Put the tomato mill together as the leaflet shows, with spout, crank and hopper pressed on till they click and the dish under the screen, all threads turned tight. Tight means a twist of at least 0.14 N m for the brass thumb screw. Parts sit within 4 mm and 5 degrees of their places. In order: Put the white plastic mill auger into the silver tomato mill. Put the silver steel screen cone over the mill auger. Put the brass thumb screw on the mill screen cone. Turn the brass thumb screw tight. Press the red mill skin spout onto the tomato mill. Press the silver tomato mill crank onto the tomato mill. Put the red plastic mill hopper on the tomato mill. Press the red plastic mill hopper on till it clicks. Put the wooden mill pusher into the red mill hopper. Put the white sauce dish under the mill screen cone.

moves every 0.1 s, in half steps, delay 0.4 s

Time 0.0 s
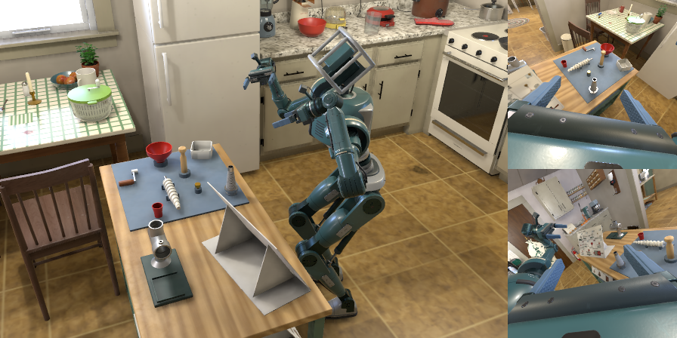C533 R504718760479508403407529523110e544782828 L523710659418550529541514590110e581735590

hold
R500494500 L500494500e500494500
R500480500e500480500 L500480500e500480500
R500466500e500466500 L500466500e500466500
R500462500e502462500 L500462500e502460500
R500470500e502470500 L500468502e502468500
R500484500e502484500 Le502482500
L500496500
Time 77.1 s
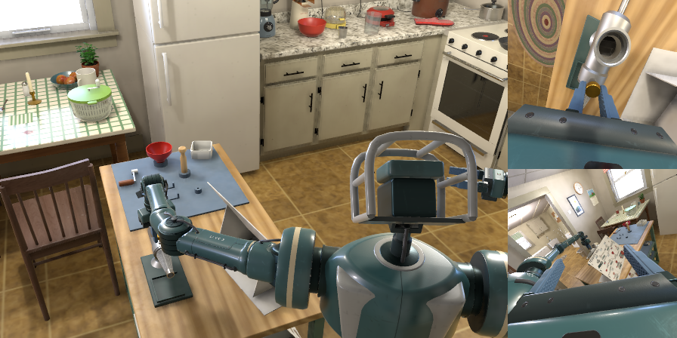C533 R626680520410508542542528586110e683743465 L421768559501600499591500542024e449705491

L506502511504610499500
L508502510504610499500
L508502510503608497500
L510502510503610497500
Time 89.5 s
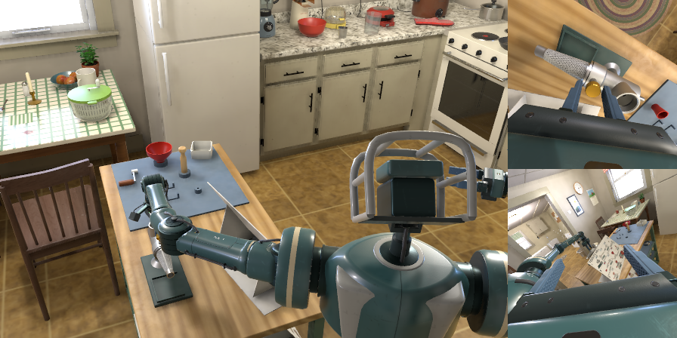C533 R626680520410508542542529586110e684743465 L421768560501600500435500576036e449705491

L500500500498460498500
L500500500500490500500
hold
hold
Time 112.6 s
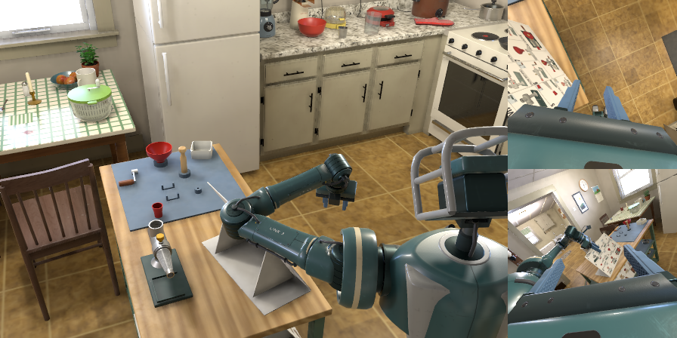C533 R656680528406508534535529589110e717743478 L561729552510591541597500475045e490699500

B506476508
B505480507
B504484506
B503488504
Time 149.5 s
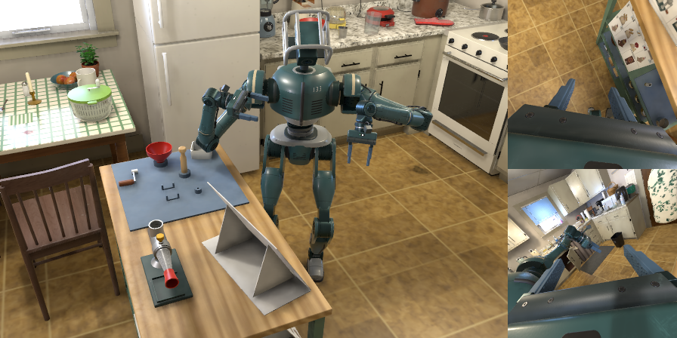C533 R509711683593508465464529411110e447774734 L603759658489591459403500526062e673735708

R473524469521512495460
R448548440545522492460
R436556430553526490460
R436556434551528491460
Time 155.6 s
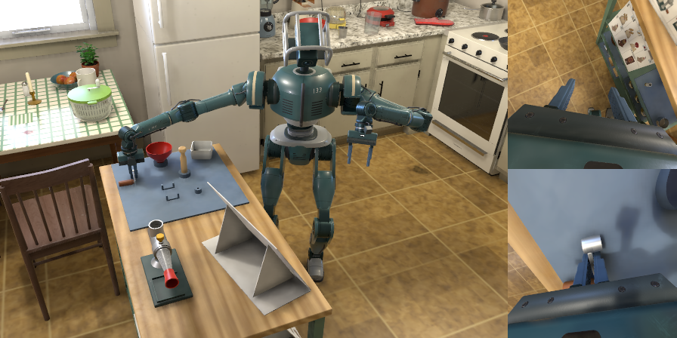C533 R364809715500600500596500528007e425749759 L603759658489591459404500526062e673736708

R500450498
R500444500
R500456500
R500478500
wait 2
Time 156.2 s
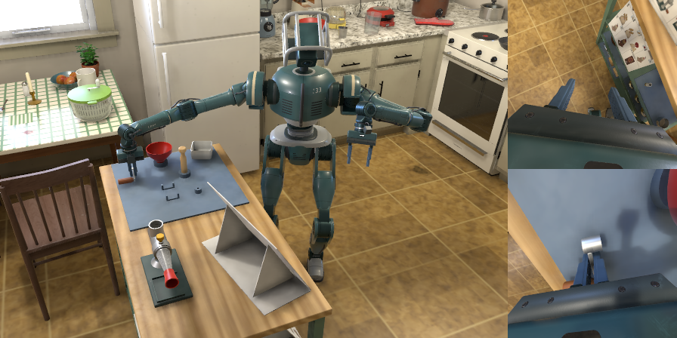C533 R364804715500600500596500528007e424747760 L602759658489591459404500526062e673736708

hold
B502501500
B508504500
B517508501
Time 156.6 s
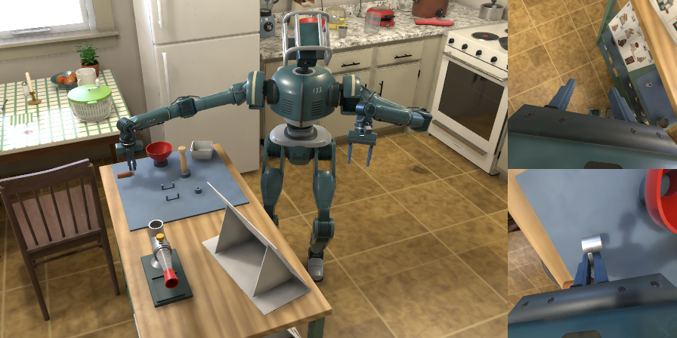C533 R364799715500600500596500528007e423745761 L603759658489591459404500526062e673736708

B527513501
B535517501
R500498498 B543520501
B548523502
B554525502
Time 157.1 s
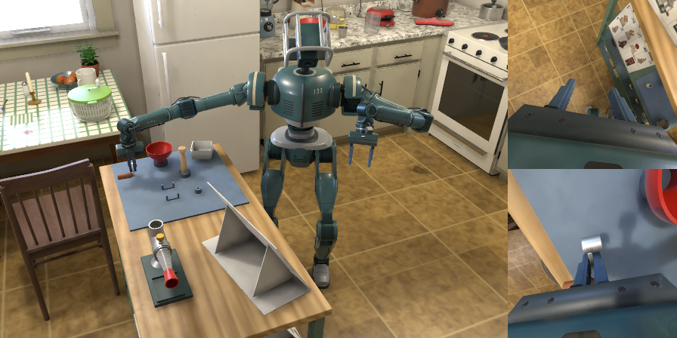C533 R365799711500600500596500529007e425745757 L604759655489590459403500526062e674736705

B557527502
B559528502
B560529502
B560529502
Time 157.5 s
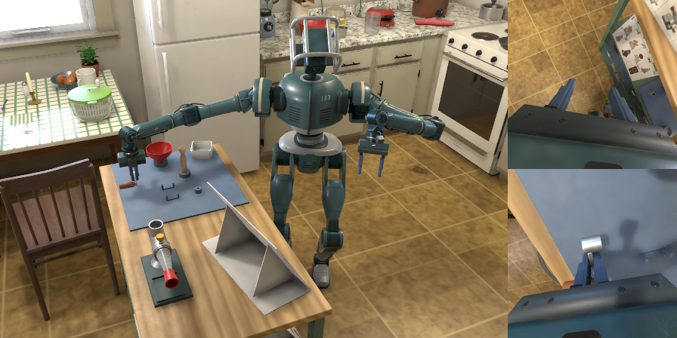C533 R373799688500600500596500529007e433745731 L612759633489590459403500526062e683736680

B557527502
B555526502
B550524502
B544521501
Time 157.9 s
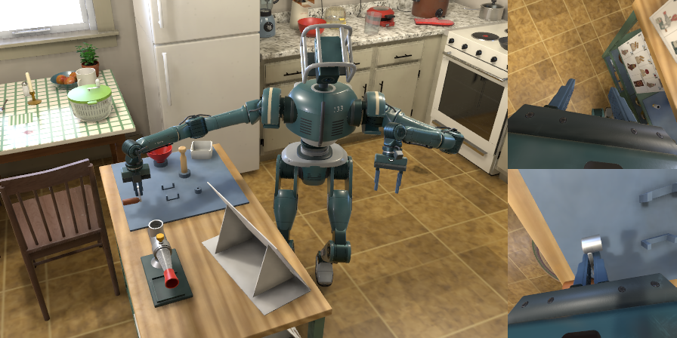C533 R383799659500600500596500530007e443745702 L622759605489591459403500525062e693736653

B537517501
B530514501
B522511501
B513506501
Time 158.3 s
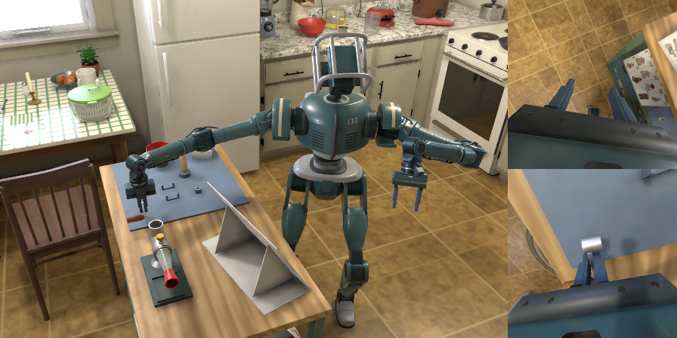C533 R392799633500600500595500530007e451745678 L632759581489591459403500525062e702736630

hold
hold
hold
hold
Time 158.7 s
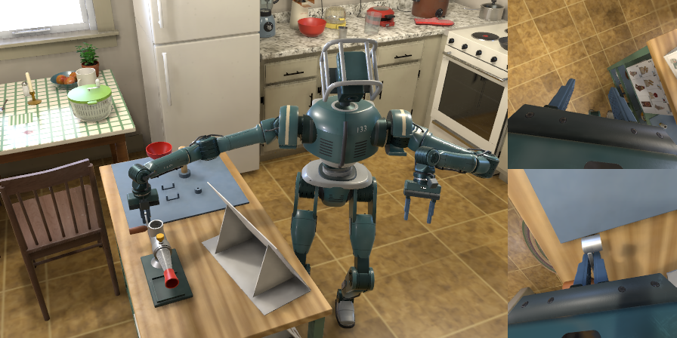C533 R396799621500600500595500530007e455745668 L636760569489591459403500524062e705736621

hold
hold
R507488505502476500500
R514478509504450499500
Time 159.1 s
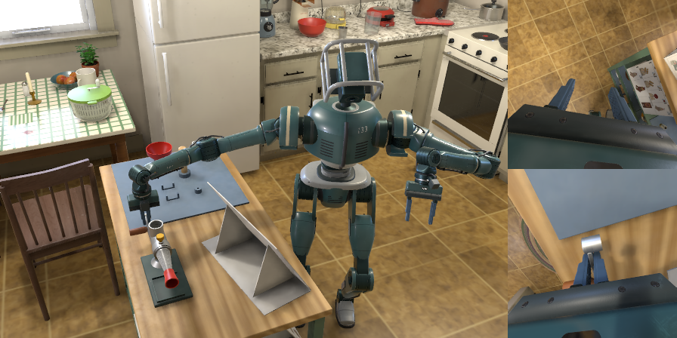C533 R396799620500600500595500530007e455745667 L636759568490591459403500524062e706736620

R519474512504442499500
R519476512504442499500
R517476513506442499500
R517476511506444499500
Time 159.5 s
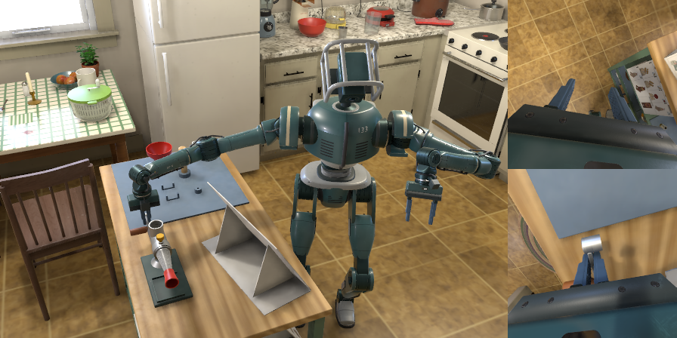C533 R397798620500600500593499537007e455744668 L636759568490591459403500524062e706736620

R514476509504444499500
R515476511504442499500
R514478509504442499500
R514480507503442497500
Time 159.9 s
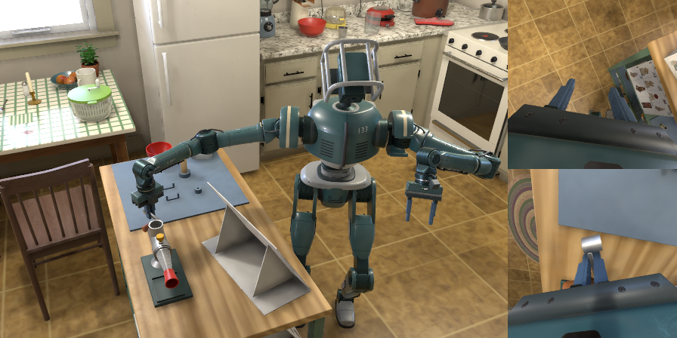C533 R401792623500600505567496574007e453740674 L636759568490591459403500524062e706736620

R514480507503444497500
R512480508504444499500
R512480508504442499500
R511482506503442497500
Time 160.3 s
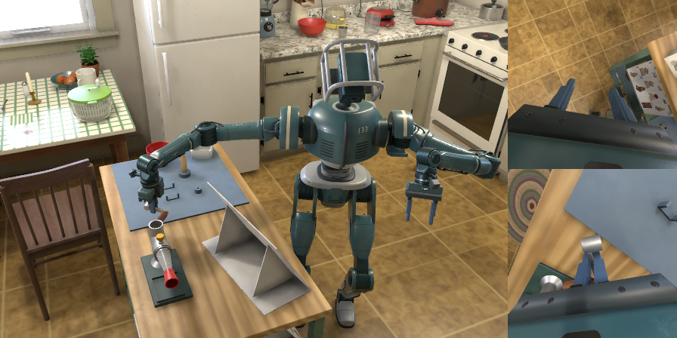C533 R404787625498600508529493595007e453733679 L636759568490591459403500524062e706736620

R509484504503442497500
R507486505503442497500
R507486503503442497500
R506486501503442497500
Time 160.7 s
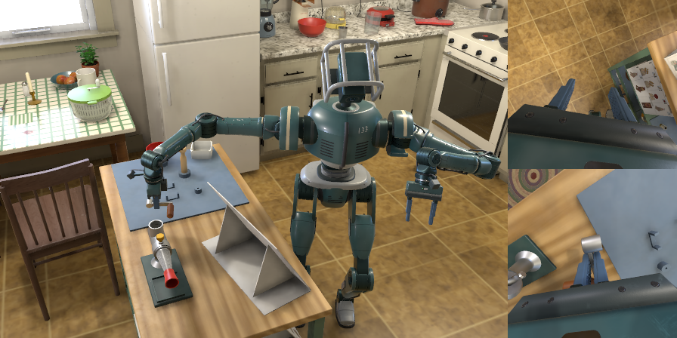C533 R407783626496599510486490598007e453725682 L636759568490591459403500524062e706736620

R506488501503442497500
R504490499503444497500
R503490497504444499500
R503490497504442499500
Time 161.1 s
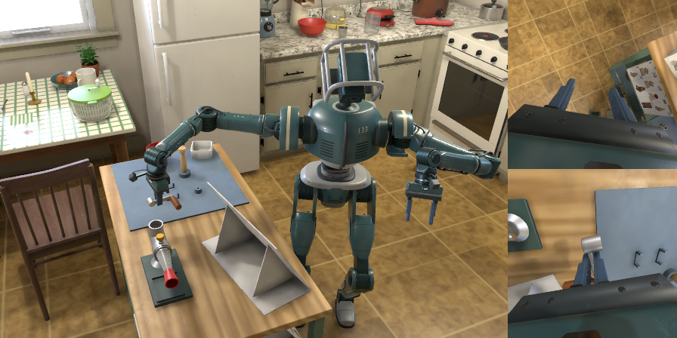C533 R409780627494599510445488583007e453720684 L636759568490591459403500524062e706736620

R503492497504442499500
R503492497503442497500
R501494496505442497500
R501494494506446499500
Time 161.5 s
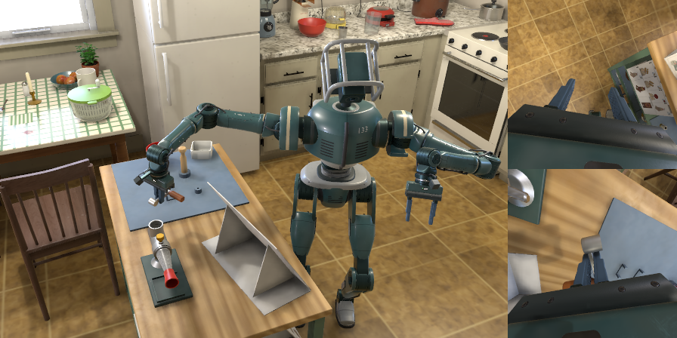C533 R410778627491599510415487551007e454717685 L636759568490591459403500524062e706736620

R502496498504468499500
R500498500500490500500
hold
R500500500500500500500
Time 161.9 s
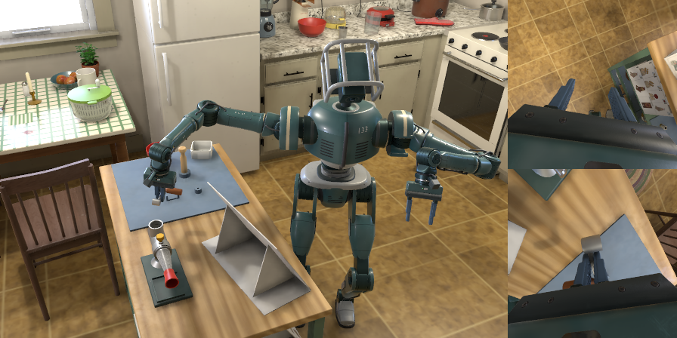C533 R410776626489599509401488509007e454715686 L636759568490591459403500524062e706736620

R500498500500496500500
R499498496502476502500
R498496492504454501500
R497498488506444499500
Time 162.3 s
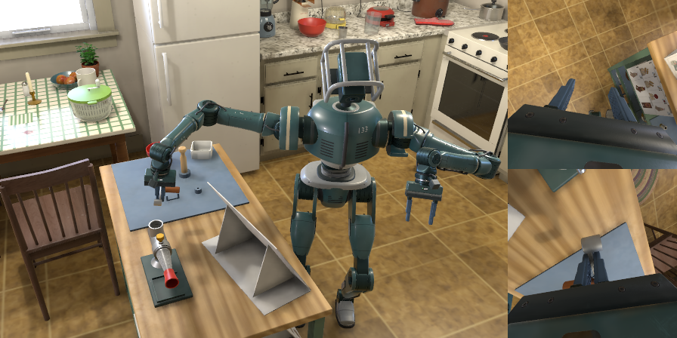C533 R410776626488599508401488494007e454715686 L636759568490591459403500524062e706736620

R497498486506442501500
R494500483506442501500
R491502479506442501500
R489506476507442503500
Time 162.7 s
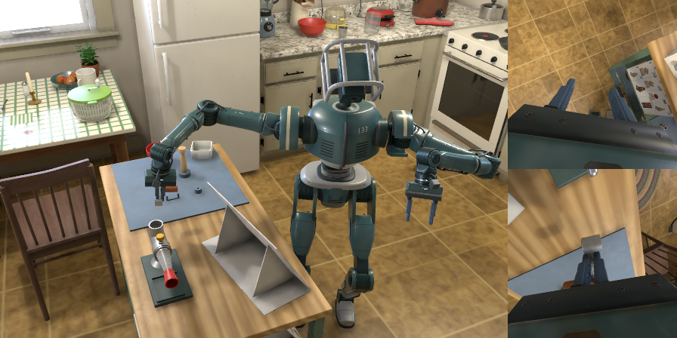C533 R410775625486599507404488476007e454715686 L636759568490591459403500524062e706736620

R486506474505444505500
R484506473505442505500
R483508469505442505500
R482512465505444505500e500576463
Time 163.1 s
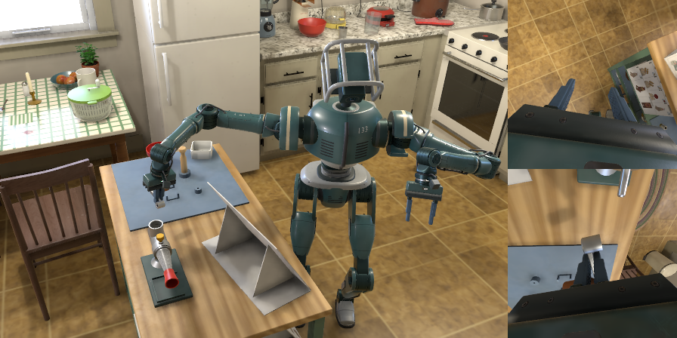C533 R409775621483598505424491436007e453719684 L636759568490591459403500524062e706736620

R480512463507444505500
R479510462508442507500
R481514459506442507500
R479514462506442507500
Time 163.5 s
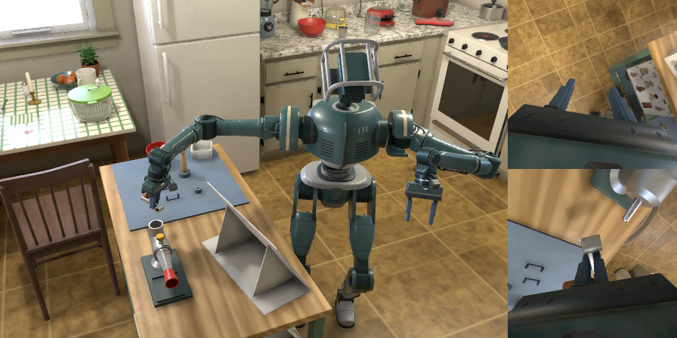C533 R405777615479598501458492409007e452730680 L636759568490591459403500524062e706736620

R480512463505444505500
R485508470503456505500
R491506479501472504500
R494502491500486502500
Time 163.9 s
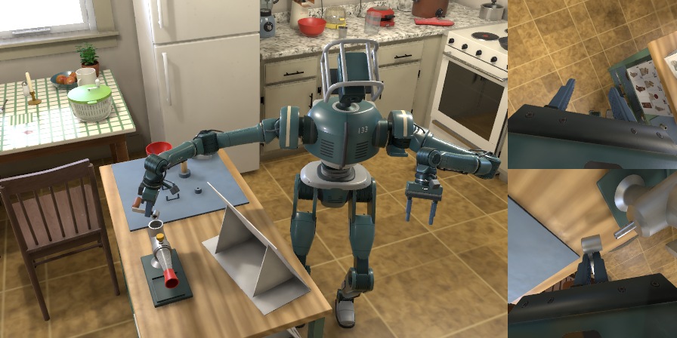C533 R401780606477597496501496400007e454741671 L636759568490591459403500524062e706736620

hold
hold
hold
hold
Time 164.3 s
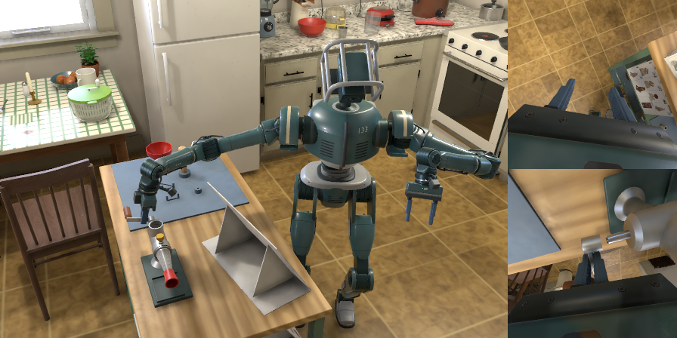C533 R398782600476597491533500406007e455743664 L636759568490591459403500524062e706736620

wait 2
R502502500494500499500
R502504500487500495500
R502504502477502491500
R502504502471502490500
R503504497471502490500
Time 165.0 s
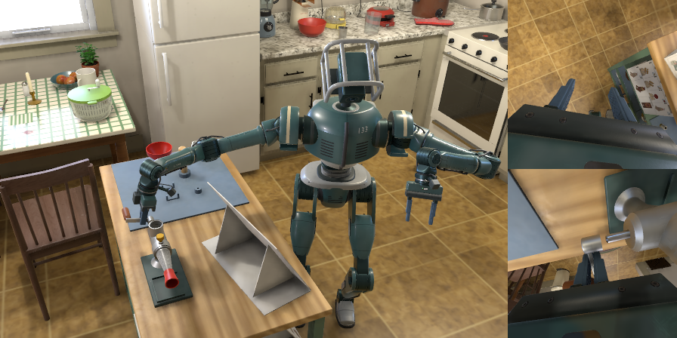C533 R397782600476597491535500406007e455743664 L636759568490591459403500524062e706736620

R506502490476502491500
R507500486485500495500
R507498484
R506492489
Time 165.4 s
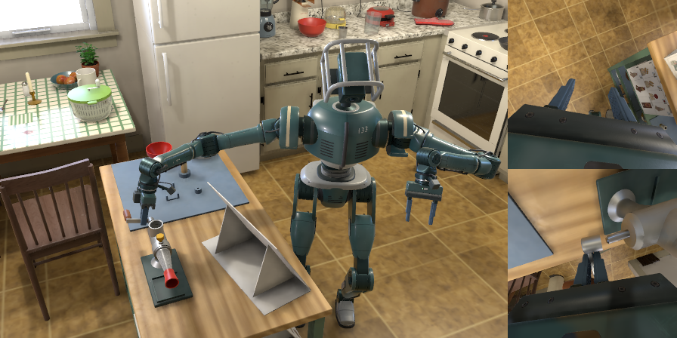C533 R398783600481595476534483407007e454741672 L636759568490591459403500524062e706736620

R501488496
R498490500507500503500
R500492500511500504500
R500492500516500507500
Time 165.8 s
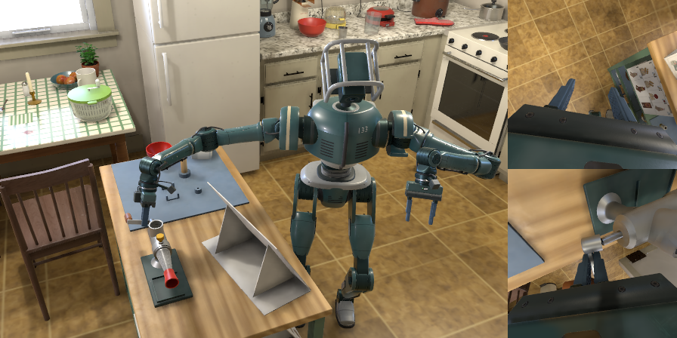C533 R399784597485592464533471410007e453740676 L636759568490591459403500524062e706736620

R502492498521500510500
R503492495523502509500
R502496491522502507500
R504498489513500505500
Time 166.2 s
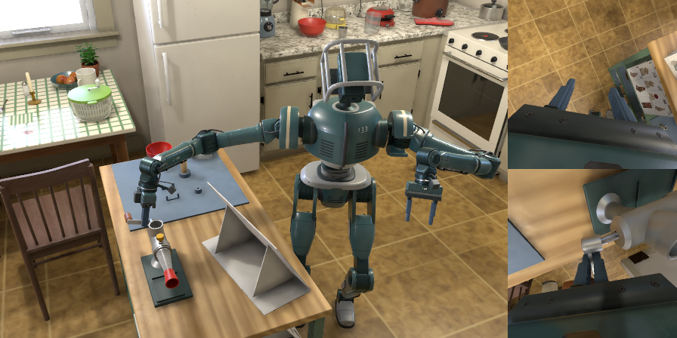C533 R399783597483594469533476409007e454741673 L636759568490591459403500524062e706736620

R505502487
R505508493498500498500
R502514498
hold
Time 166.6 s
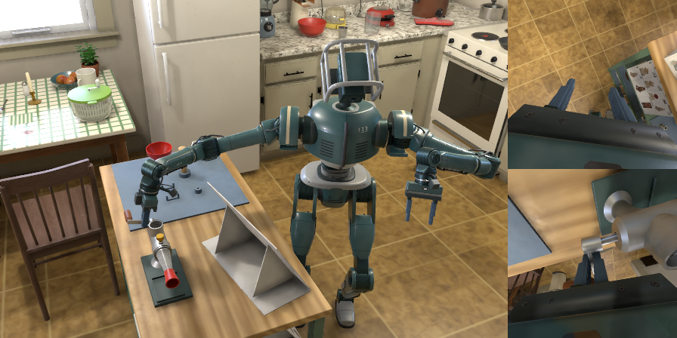C533 R400782595477596487534495406007e455744663 L636759568490591459403500524062e706736620

R500512500500500500500
hold
hold
R503512493
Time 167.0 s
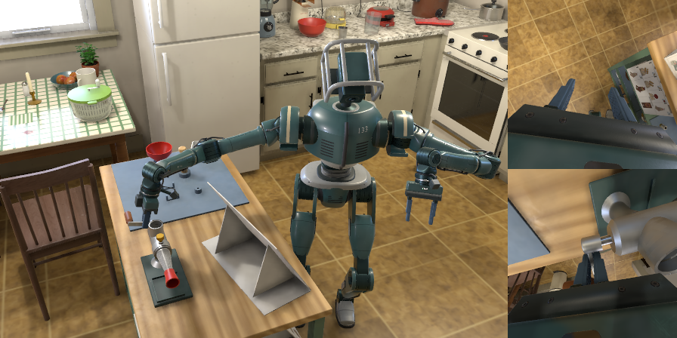C533 R400782594477596486534494406007e456744662 L636759568489591459403500524062e706736620

R505512487
R506512482
R506512482
R506512482
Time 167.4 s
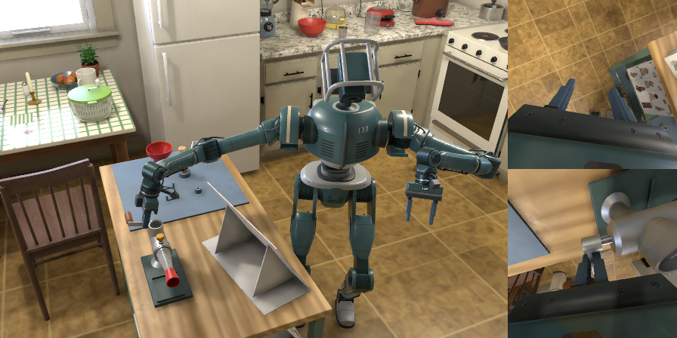C533 R400782594477596485534493406007e455744662 L636759568489591459403500524062e706736620

R508514480498500498500
R511514475494500499500
R512514471491498498500
hold
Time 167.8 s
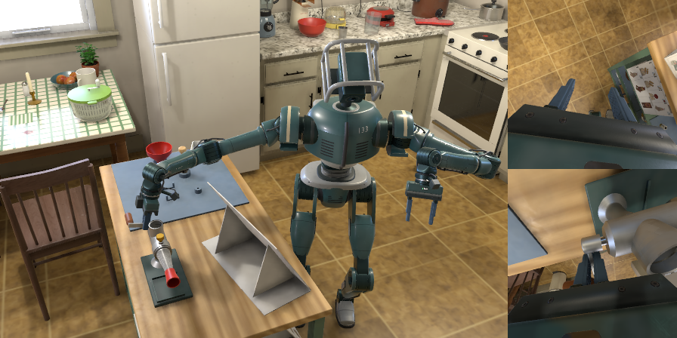C533 R401782592477596486534494406007e456744660 L636759568489591459403500524062e706736620

hold
hold
R507508484498500498500
R504504491502500502500
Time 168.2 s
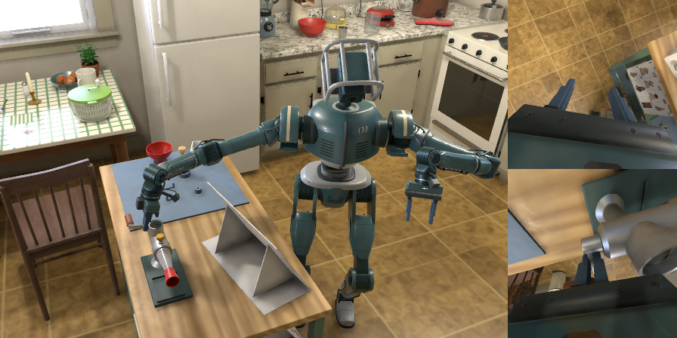C533 R402782591477596486534494406007e457745658 L636759568489590459403500524062e706736620

R502500500507500503500
R498496509509502504500
R494496518
R493498522502500502500
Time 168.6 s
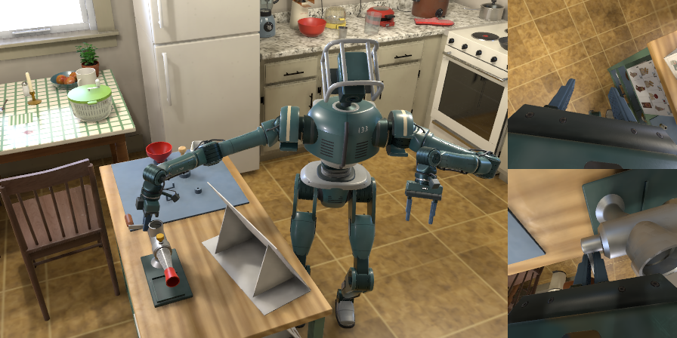C533 R402782591477596487534496406007e457745658 L636759568490590459403500524062e706736620

R495500515
hold
hold
hold
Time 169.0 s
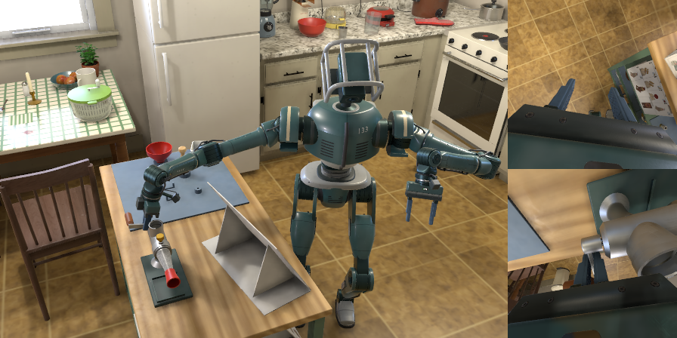C533 R401781593474596492534502406007e456744659 L636759568490591459403500524062e706736620

hold
hold
R503500493
R503500487
R505500485
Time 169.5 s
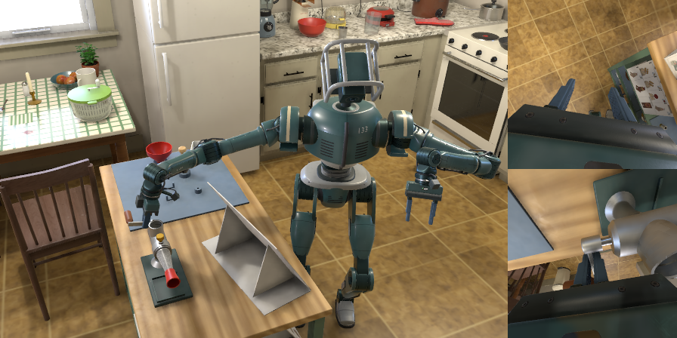C533 R400782594474596493534502406007e456744659 L636759568490591459403500524062e706736620

R507500486
R505500493496500499500
R502502498491500496500
R500502500487500495500
R500500498482500494500
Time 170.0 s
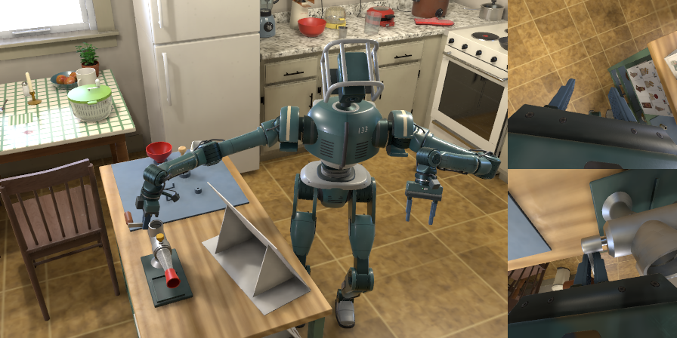C533 R401782592474596493534502406007e457744657 L636759568490591459403500524062e706736620

R500500498484500493500
R500498498489500496500e499506513
R500498498493500497500
R500498500
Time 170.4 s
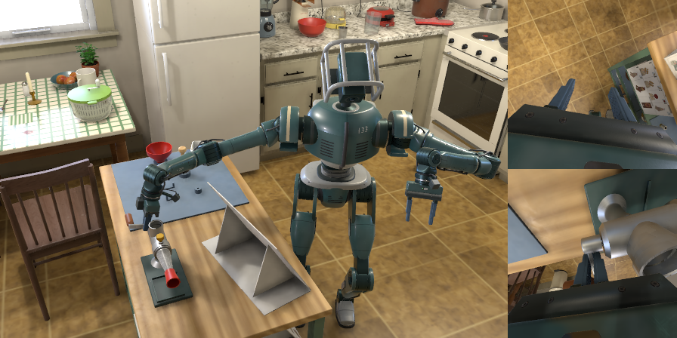C533 R402782591476596487534495406007e456744659 L636759568490591459403500524062e706736620

R497498505
R494498511
R493498516
R495496515498500500500
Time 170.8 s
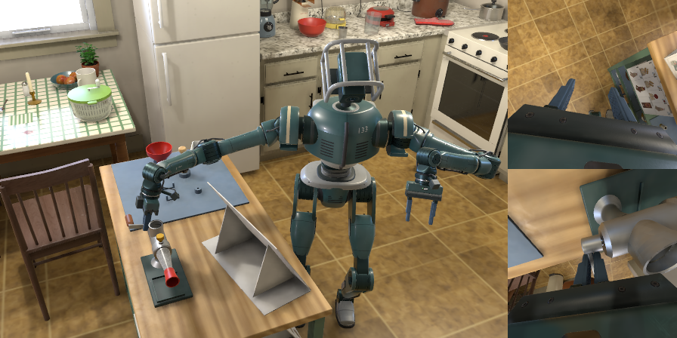C533 R402782591479596481534489407007e456745662 L636759568490591459403500524062e706736620

R496496511509500504500
R498496502518500506500
R500498498
R502502498500500500500
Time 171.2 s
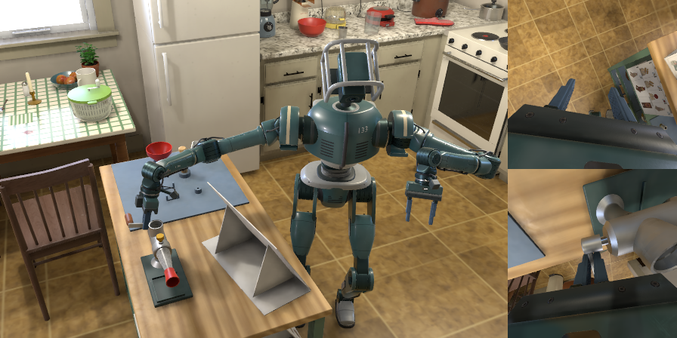C533 R401782594479596480534488407007e455744665 L636759568490591459403500524062e706736620

R502508498496500499500
R502512498496500499500
R502512498
hold
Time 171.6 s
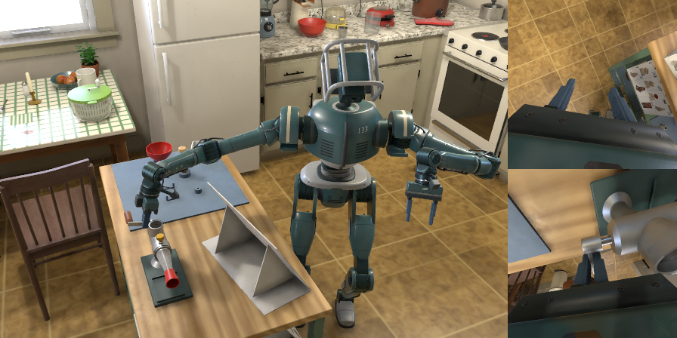C533 R400782594476596488534497406007e456744661 L636759568490591459403500524062e706736620

hold
hold
R502512491
R505512487
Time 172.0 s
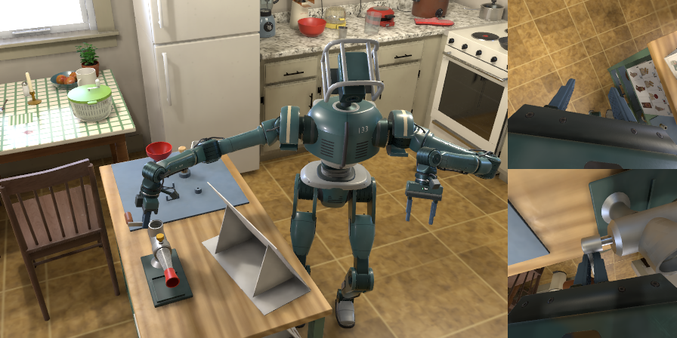C533 R400782594477596485534494406007e456744662 L636759568489590459403500524062e706736620

R508512482
R508512480
R508512480
R507512478498500498500
R511514473493500497500
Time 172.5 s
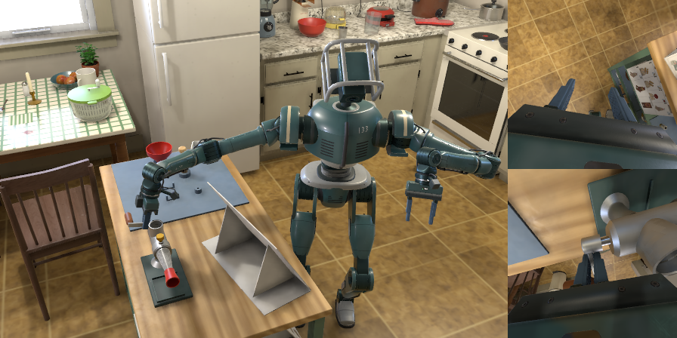C533 R401782593477596485534494406007e456745661 L636759568489591459403500524062e706736620

R512512471
hold
R511512475
hold
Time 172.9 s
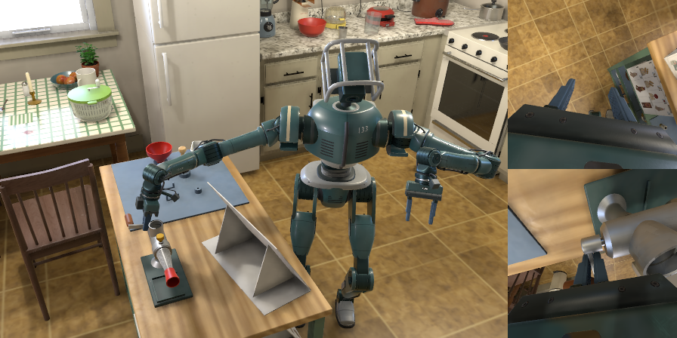C533 R401782591477596487534495406007e457745659 L636759568489590459403500524062e706736620

hold
R507506484500500500500
R505500493507500503500
R500498502507500505500
R498496509507500503500
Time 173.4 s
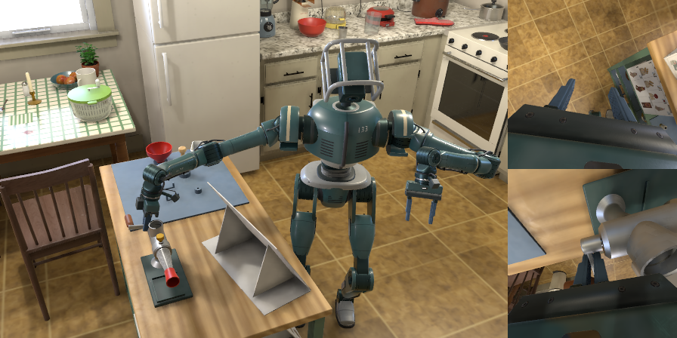C533 R402782591477596486534495406007e457745658 L636759569489590459403500524062e706736620

R497496515
R494498518
R495498513
hold
